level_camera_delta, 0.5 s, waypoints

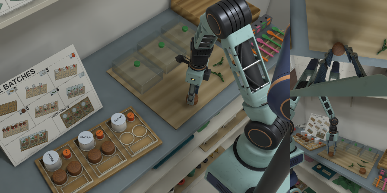R 199 1179 934, 1 100 0, 39 0 92, 48. Base. Camera 1251, 0 79 62, 100 0 0

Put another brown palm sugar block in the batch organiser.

R345470397500500500496
